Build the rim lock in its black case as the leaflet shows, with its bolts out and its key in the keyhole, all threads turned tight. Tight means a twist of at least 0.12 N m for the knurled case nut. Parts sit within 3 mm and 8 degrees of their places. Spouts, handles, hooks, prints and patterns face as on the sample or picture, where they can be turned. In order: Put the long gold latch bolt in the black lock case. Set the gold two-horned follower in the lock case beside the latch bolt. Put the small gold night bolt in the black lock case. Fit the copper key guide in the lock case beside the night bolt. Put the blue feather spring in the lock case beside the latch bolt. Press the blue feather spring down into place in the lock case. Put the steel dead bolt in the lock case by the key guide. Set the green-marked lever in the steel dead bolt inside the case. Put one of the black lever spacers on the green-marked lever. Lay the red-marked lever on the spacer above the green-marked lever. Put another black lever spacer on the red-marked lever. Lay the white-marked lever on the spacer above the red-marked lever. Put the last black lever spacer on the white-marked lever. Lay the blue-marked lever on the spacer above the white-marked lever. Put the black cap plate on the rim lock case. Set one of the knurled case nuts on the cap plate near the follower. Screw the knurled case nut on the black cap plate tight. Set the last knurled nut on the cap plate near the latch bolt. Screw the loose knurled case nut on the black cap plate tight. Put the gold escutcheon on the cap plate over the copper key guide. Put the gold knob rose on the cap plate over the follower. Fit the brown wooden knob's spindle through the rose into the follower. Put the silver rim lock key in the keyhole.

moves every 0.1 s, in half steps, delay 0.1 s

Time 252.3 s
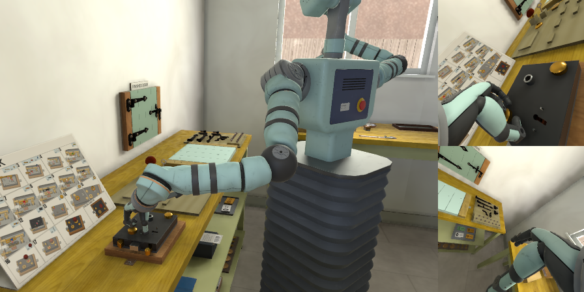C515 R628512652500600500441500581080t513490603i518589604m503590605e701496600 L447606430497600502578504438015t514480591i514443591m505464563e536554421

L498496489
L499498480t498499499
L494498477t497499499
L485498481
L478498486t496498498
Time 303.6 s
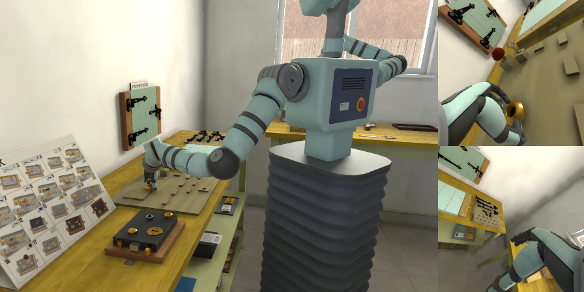C515 R628512652500600499441500581080t513490603i518589604m503590605e701496600 L440613518499600502552502415024t513485591i514437591m506462553e506564449

hold
hold
Lt500496499i500505499
Lt500499500i500502500
L500500500t500501500i500499500
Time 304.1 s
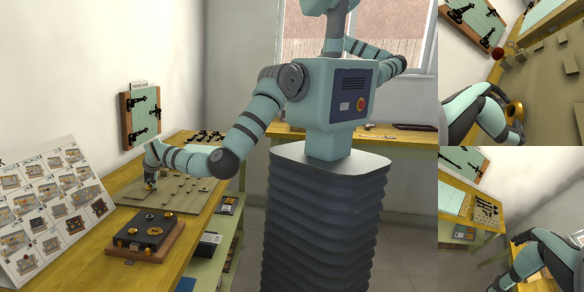C515 R628512652500600499441500581080t513490603i518589604m503590605e701496600 L440614518499600502552502415024t513485591i513437591m506462553e506564449

Lt500502500e505506505
Lt499503500i500497500
Lt499503500i500497500
hold
Lt501501500i500498500m500501504
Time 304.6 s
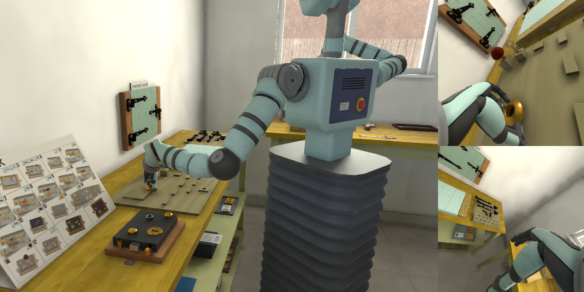C515 R628512653500600499441500581080t513490603i518589604m503590605e701496600 L440614518499600502552502415027t512488591i513434591m506462553e506565450

Lm500500505
hold
L500498498m500500505
L500500498
L500502498m499501504
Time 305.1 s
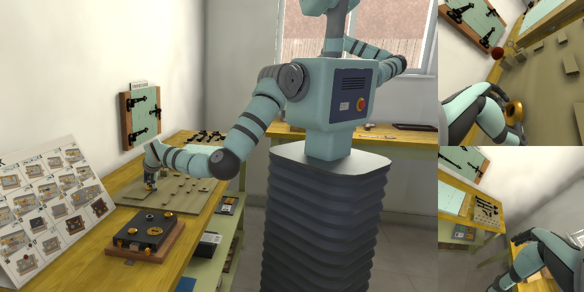C515 R628512653500600499441500581080t513490603i518589604m503590605e701496600 L440614518499600502552502415029t513489591i513432591m506463560e506565450

L500502500
L500502500
L500500498
hold
hold
Lt500497500i500503500
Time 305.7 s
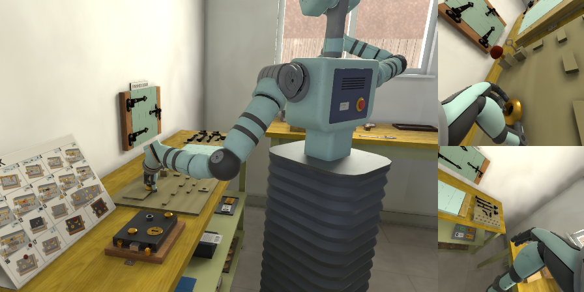C515 R628512652500600499441500581080t513490603i518589604m503590605e701496600 L440615518499600502552502415029t513489591i513432591m505464562e506565450

Lt500495500i500505500
Li500505500
Li500501500
Lt500499499i500502499m500500499
Lt501496499i501506498m501500497
Lt500493498i501509497
Li501508498m500500497
Lt500492498i501508498m500500497
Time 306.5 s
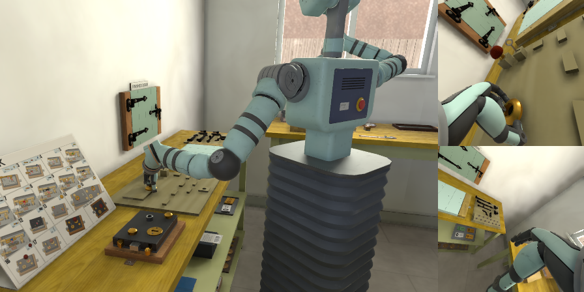C515 R628512652500600499441500581080t513490603i518589604m503590605e701496600 L440615518499600502552502415023t513486590i513436591m506463560e506565450

Lt501492499
Lm500500497
hold
hold
L500488500m500500498
L501476496
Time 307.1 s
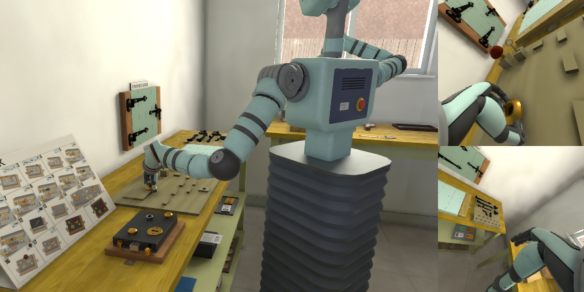C515 R628512653500600499441500581080t513490603i518589604m503590605e701496600 L440615518499600502552502415023t513485591i513436591m505463556e506565450

L503460482500496500500
L508448465500492500500m500499498
L515448438500488500500
L519454414500484500500e538474433
L521462402500480500500e549476435
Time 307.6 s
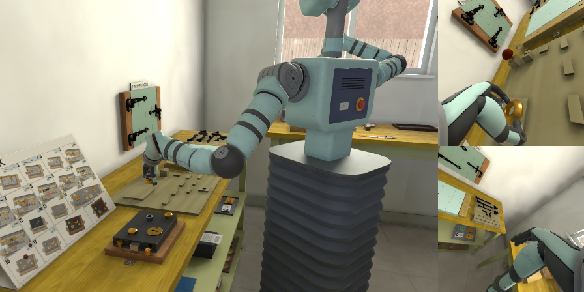C515 R628512653500600499441501581080t513490603i518589604m503590605e701496600 L442604507499600501559502419023t514485591i513436591m505462553e508560441

L520472396500478500500e557476439
L520480396500476500500e560476445
L520486396500476500500e563478452
L520490396500476500500e564480460
L522496394498476498500e564480466
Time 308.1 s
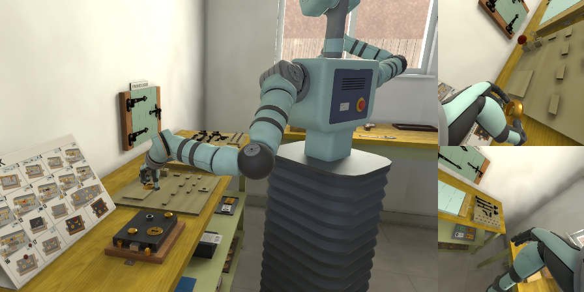C515 R628512652500600499441500581080t513490603i518589604m503590605e701496600 L447598482498600502573503432023t514485591i513436591m505462553e524554425

L522500396498476500500
L519504398500478500500
L518510404500482500500
L516516416498488500500
L509520447498492500500
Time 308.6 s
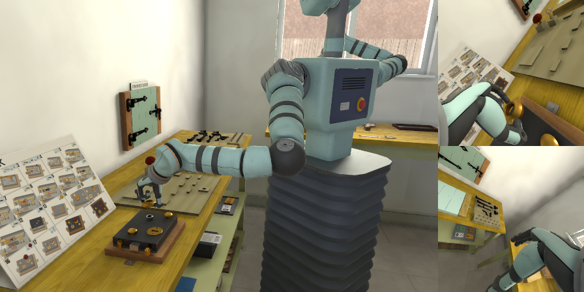C515 R628512652500600499441500581080t513490603i518589604m503590605e701496600 L452600451498600502586502450023t514485591i513436591m505462553e540549417

L504520474
L501512492
hold
hold
hold
Lt499493498i501509497
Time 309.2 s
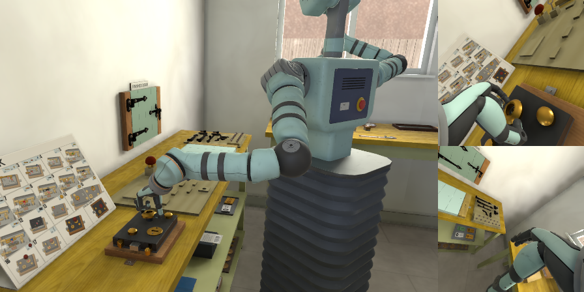C515 R628512652500600499441500581080t513490603i518589604m503590605e701496600 L454603445498600501588502452023t514485591i513436591m505462553e544549417

hold
hold
L498498502
hold
L500496502
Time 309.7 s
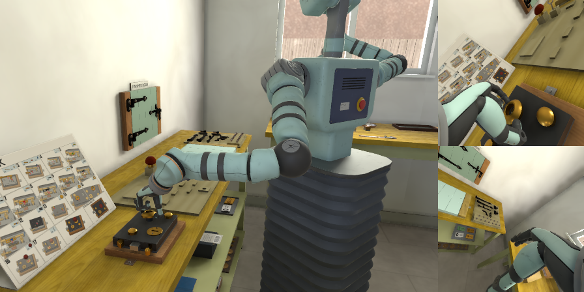C515 R628512652500600500441500581080t513490603i518589604m503590605e701496600 L453603445498600501588502452023t513485590i513436591m505462553e544549417

hold
hold
L498498500507500495500e496504501
L498500500513500492500
L498506502511500494500
L498510502
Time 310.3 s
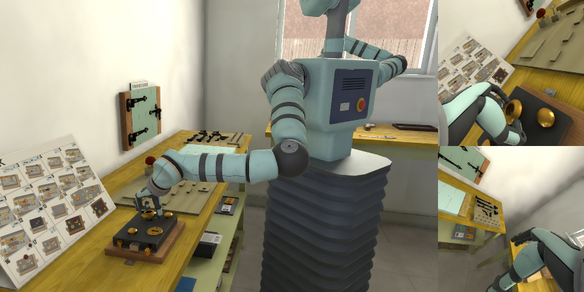C515 R628512652500600499441500581080t513490603i518589604m503590605e701496600 L453604445502600507588502452023t513485590i513436591m505462553e543550417

L500510500
L500512502
hold
hold
L498500502
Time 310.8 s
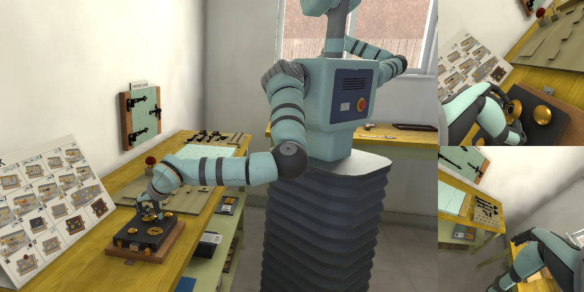C515 R628512652500600500441500581080t513490603i518589604m503590605e701496600 L454606445502600508588502452023t513485590i513437592m505462553e542551418

hold
Lt500494499i501507498
Lt500498500i500502500
Lt500501500i500499500
Lt500501500
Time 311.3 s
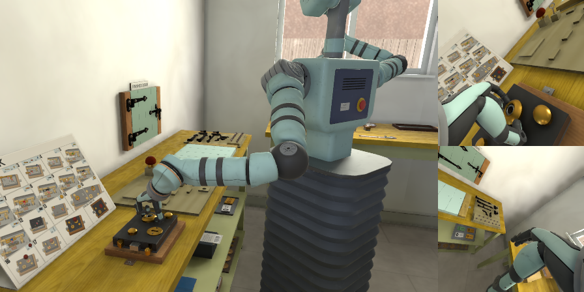C515 R628512652500600500441500581080t513490603i518589604m503590605e701496600 L454606445502600508588502452023t513485590i513437592m505462553e542551418

Lt499502500i500498500
Lt499502500i500497500
L498498502t498504500i499495500
Li499496500
Lt500502500m500500501
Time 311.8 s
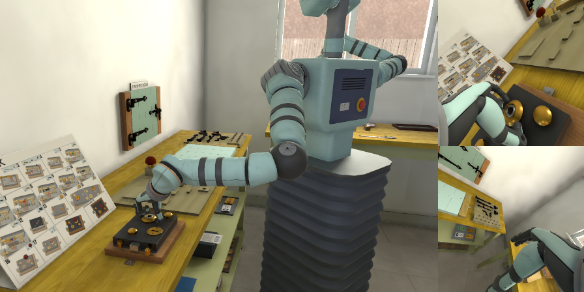C515 R628512652500600500441500581080t513490603i518589604m503590605e701496600 L453607446502600508588502452028t512488591i513433591m505462553e542551418

Li500499500m500501504
Lt501500500
Lt501500500m500501505
Lm500500504
Lm500500504
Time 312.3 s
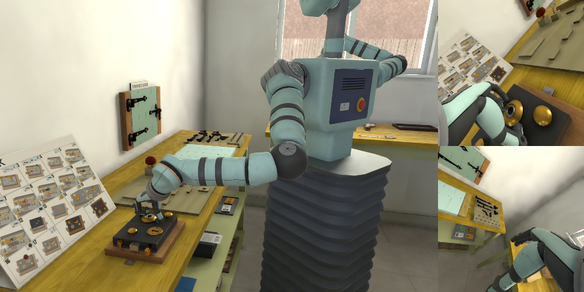C515 R628512652500600500441500581080t513490603i518589604m503590605e701496600 L453607446502600508588502452030t512490591i513431591m505464558e542551418

Lm500500503
Lm500500503
hold
hold
hold
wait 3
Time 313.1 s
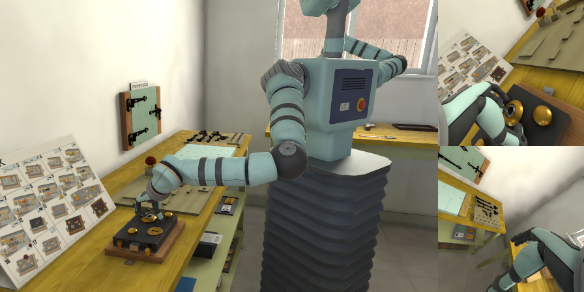C515 R628512652500600500441500581080t513490603i518589604m503590605e701496600 L453607446502600508588502452031t513490591i513431591m505464562e542551418

hold
hold
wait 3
L499482504
L496464512
L492450537500502500500
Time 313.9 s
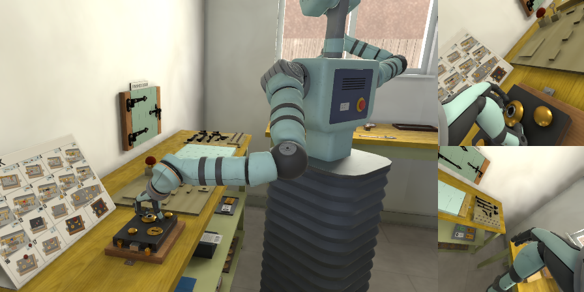C515 R628512652500600500441500581080t513490603i518589604m503590605e701496600 L453605446502600508588502452031t513490591i513431591m505464562e542550418

L487446563498504500500
L484452584498506500500
L479460598500506502500e452502510
L478470604500506502500e444512521
L478476606498506500500e435512526
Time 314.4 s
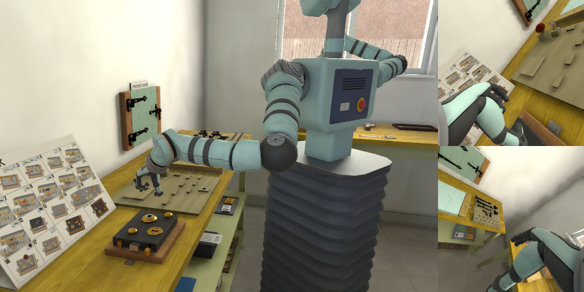C515 R628512652500600500441500581080t513490603i518589604m503590605e701496600 L450593464502600506586502449031t513490591i513431591m505464562e534547417

L478478606498508500500e430510533
L478482608498508502500e429512539
L480484608498508502500e427512547
L480488606500508500500e428514553
L478490606500508502500e431514559
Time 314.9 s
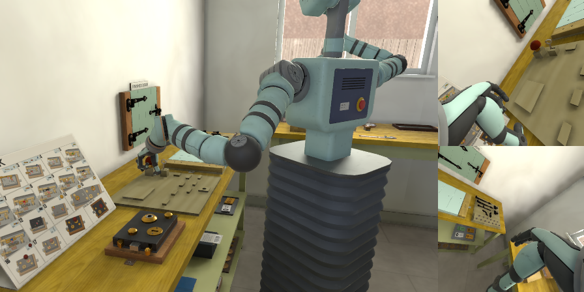C515 R628512652500600499441500581080t513490603i518589604m503590605e701496600 L444588493502600504582501443031t513490591i513431591m505464562e514550427

L478492606498508502500e432514568
L480492606498508502500e437512575
L480494606500510502500e444514580
L480496608500508502500e449514587
L480498606500508500500e456514592
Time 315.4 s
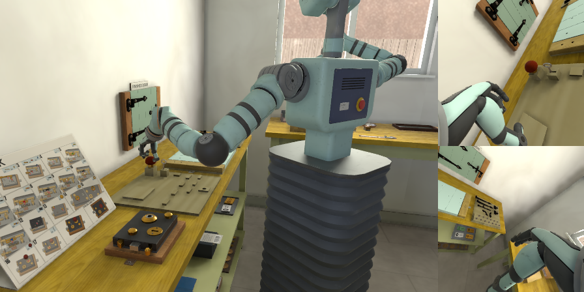C515 R628512652500600499441500581080t513490603i518589604m503590605e701496600 L439587520501600501578500437031t513490591i513431591m505464562e496553447

L480500606500506500500
L482504605500506502500
L483510599500506502500
L486514585
L490518557
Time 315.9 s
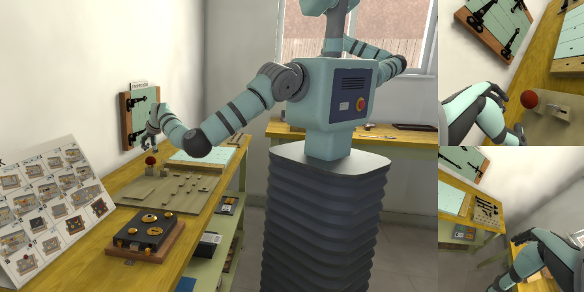C515 R628512653500600499441500581080t513490603i518589604m503590605e701496600 L433588549500600500574499432031t513490591i513431591m505464562e486556473

L497518528502502500500
L501512508
hold
hold
hold
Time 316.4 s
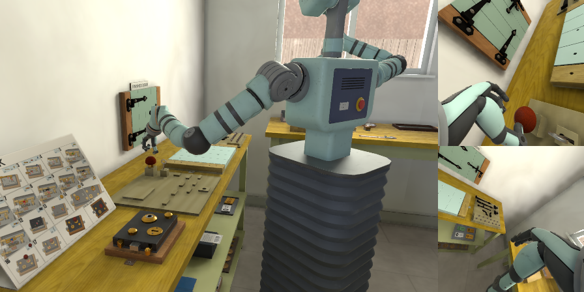C515 R628512653500600499441500581080t513490603i518589604m503590605e701496600 L431592561500600500573500431031t513490591i513431591m505464562e486557482

hold
hold
hold
L501496494
hold
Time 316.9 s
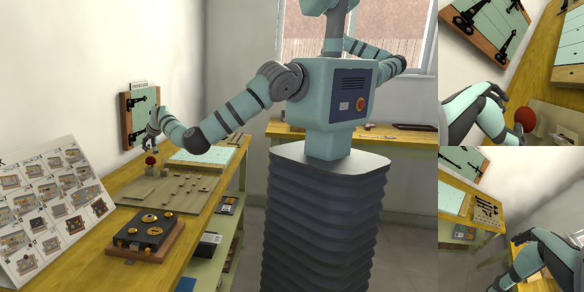C515 R628512653500600499441501581080t513490603i518589604m503590605e701496600 L431592561500600500573500431031t513490591i513431591m505464562e486557482

hold
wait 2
Lt500501501i500499502
Lt501503506i501495507m499499509
Lt502510511i502487512m499489528
Lt501516512i504483511m499465541
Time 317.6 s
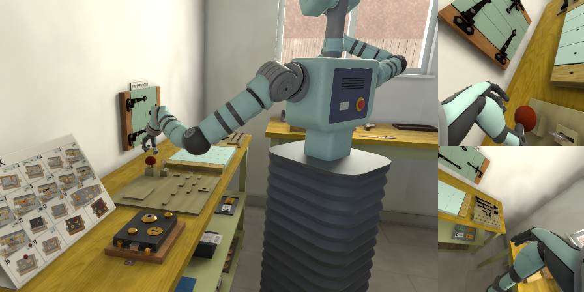C515 R628512653500600499441501581080t513490603i518589604m503590605e701496600 L431592560500600500573500431032t513491592i513429594m505464564e486557481

L500498498t499516507i506487506m501454534
Lt500511502m501457516
Lt499505500i504499500
Lm501488500
Lt499501500m500495500
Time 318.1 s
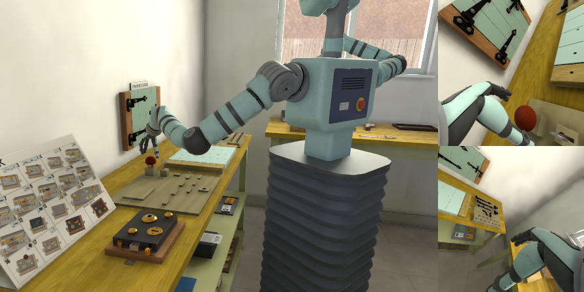C515 R628512653500600499441501581080t513490603i518589604m503590605e701496600 L431592560500600500573500431081t513510603i520411605m505414605e486557481

Lt500498501i500502501m500503500
L502498498t500492501i500508501m500511500
L502500498t500489501i500512501m500511500
L500500498t500488501i500512500m500511500
L500500498t500496500i500503500m500505500
L500500498t500496500i500503500m500504500
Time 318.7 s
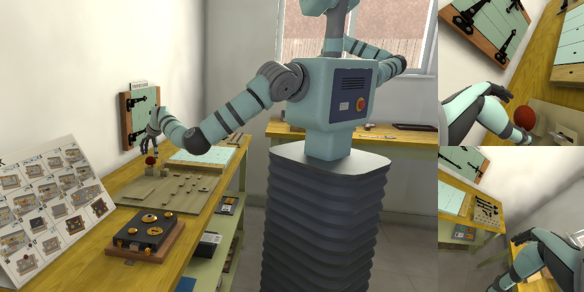C515 R628512653500600499441501581080t513490603i518589604m503590605e701496600 L431593560500600500573500431065t513500605i520423606m505422605e486557481

L500502498t500499500i500501500m500501500
L500510498t500494501i500504500m500502500
L500520498t500498500i500502500m500501500
L500524498t500497500i500501500m500502500
L502522498t500503500m500500499
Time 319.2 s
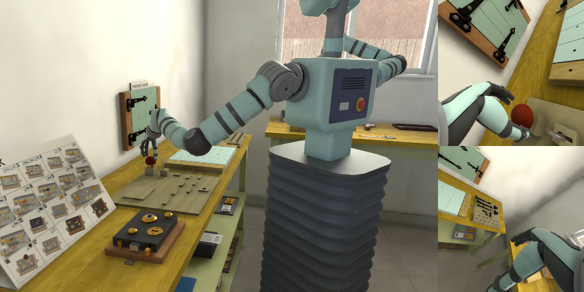C515 R628512653500600499441500581080t513490603i518589604m503590605e701496600 L431596560500600500573500431056t513495605i520427606m505426606e487558482

L503514496t500501500m500501500
Lt500495500i500503500m500503500
L500498498t500501499i500499499m500499500
Lt500497500i500502500m500502500
Lt500501500m500502500
Lt500496500i500506500m500505500
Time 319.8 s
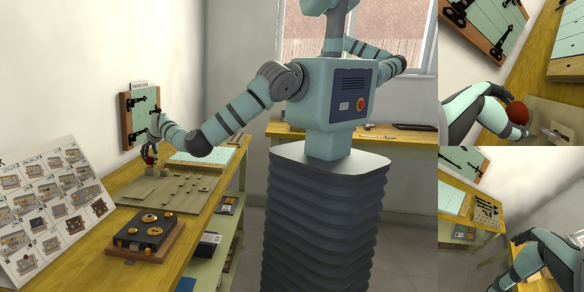C515 R628512653500600499441500581080t513490603i518589604m503590605e701496600 L431599560500600500573500431054t513494605i520427605m505428605e487559482

Li500505500m500505500
Li500505500m500505500
Lt500497500i500505500m500505500
Lt500496500i500505500m500505500
Lt500501500i500505500m500505500
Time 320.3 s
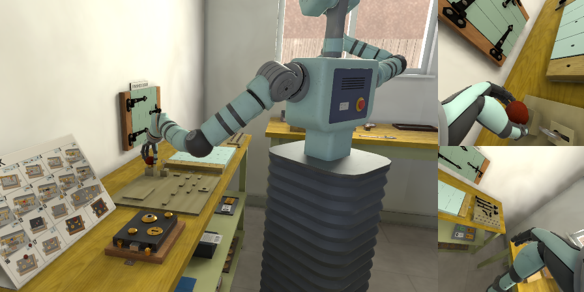C515 R628512653500600499441501581080t513490603i518589604m503590605e701496600 L431599560500600500573500431044t513491605i520434605m505435605e487559482

Lt500498500i500501500m500501500
Lt500492499i500502499m500502499
Lt501485498i499504499m500504498
Lt501485498i499505499m500505498
Lt501485498i499508499m500508498
hold
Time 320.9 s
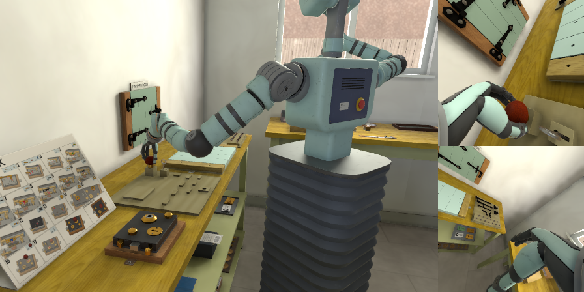C515 R628512653500600499441501581080t513490603i518589604m503590605e701496600 L431599560500600500573500431040t513489604i520436605m505436605e487559482

hold
L500488498
L500476498
L500456498
L504440490
L509440457
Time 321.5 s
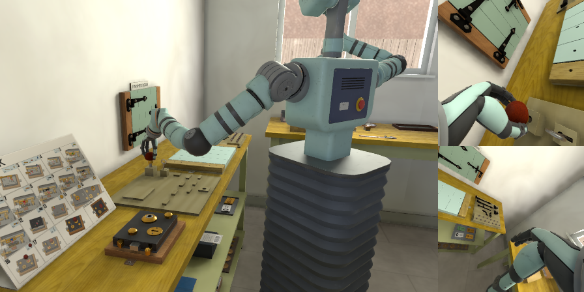C515 R628512653500600499441501581080t513490603i518589604m503590605e701496600 L431593560500600500573500431040t513489604i520437605m505437605e486557481

L515450421
L521464402
L522476394e522488404
L520482394e530486406
L520486394e534482406
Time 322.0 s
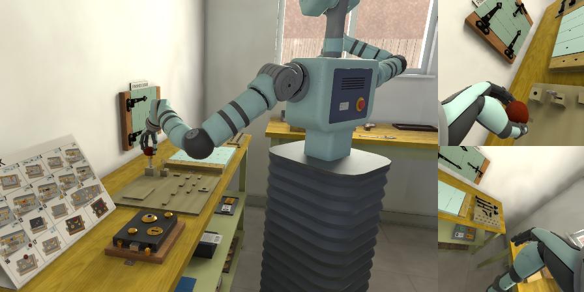C515 R628512652500600499441500581080t513490603i518589604m503590605e701496600 L436583538500600501573500431040t513489604i520437605m505437605e488553461

L522488394e542480408
L522490392
L522492392
L522494392
L522496392e566486434
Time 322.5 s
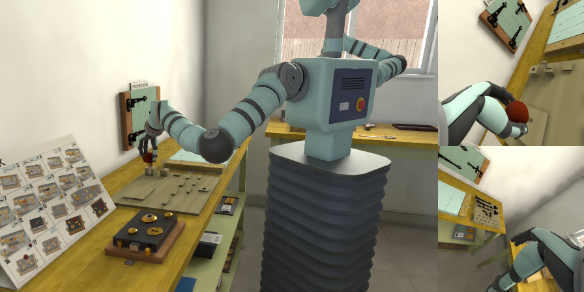C515 R628512653500600499441500581080t513490603i518589604m503590605e701496600 L441580509500600501573500431040t513489604i520437605m505437605e500548437

L520496392e570490443
L520498392e572488447
L520500392498500500500e571486453
L520502392e569488461
L522502394e566488469
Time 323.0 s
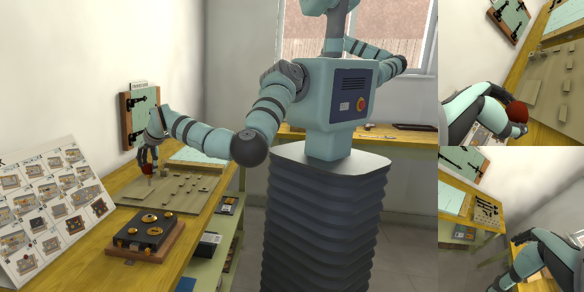C515 R628512652500600499441500581080t513490603i518589604m503590605e701496600 L446580482500600500572500431040t513489604i520437605m505437605e519545421

L522504394e563490474
L520506396
L518510404
L516514417
L511518445
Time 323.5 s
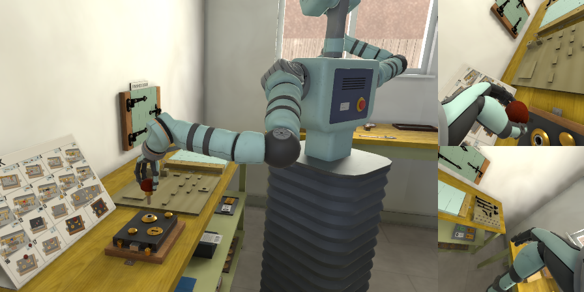C515 R628512652500600500441500581080t513490603i518589604m503590605e701496600 L452583451500600500572500431040t513489604i520437605m505437605e536542414

L505520470
L500512490t499486498
hold
hold
hold
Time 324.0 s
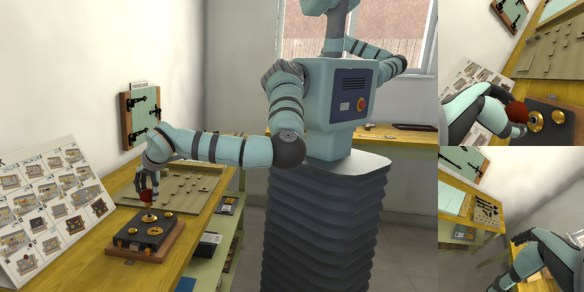C515 R628512652500600500441500581080t513490603i518589604m503590605e701496600 L453587445500600500572500431040t512489604i520437605m505437605e539544414

hold
hold
L500496502
L499496504
Lt502486498
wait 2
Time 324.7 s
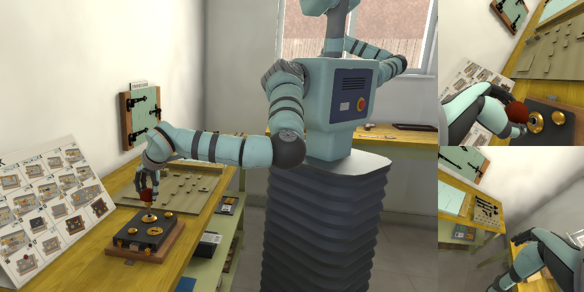C515 R628512652500600500441500581080t513490603i518589604m503590605e701496600 L453586446500600500572500431040t512489604i520437605m505437605e539543414

L500498500502502500500
L500502500
L500506502502500500500
L500510502
L500512502
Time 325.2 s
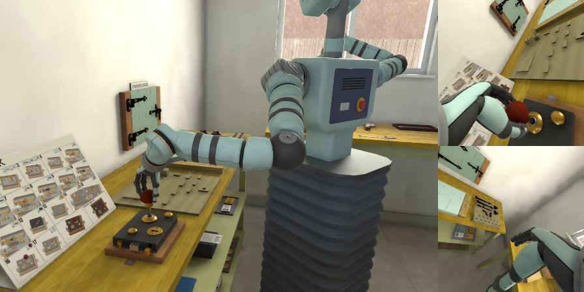C515 R628512652500600500441500581080t513490603i518589604m503590605e701496600 L453588446500600501572501431040t513489604i520437605m505437605e539544415

L500512502
L500512500
L500512500
L500512502
L500514502
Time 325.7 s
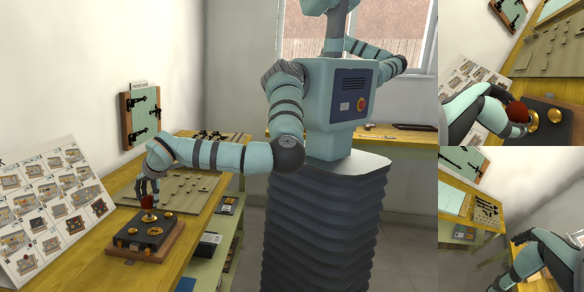C515 R628512652500600500441500581080t513490603i518589604m503590605e701496600 L453592446500600501572501431040t513489604i520437605m505437605e540547416

L500514500
L498510500
L498504502
L500500502
hold
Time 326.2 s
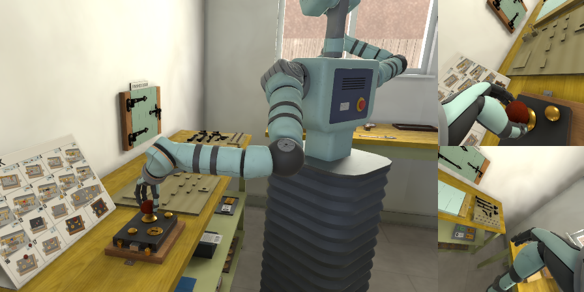C515 R628512652500600500441500581080t513490603i518589604m503590605e701496600 L453595446500600501572501431040t513489604i520437605m505437605e540549417

hold
Lt500493499i500504499m500504499
Lt499500500i500501500m500501500
Lt500501500i500499500m500499500
Lt500501500i500498500m500498500
Lt500501500i500497500m500497500
Lt500502500i500497500m500497500
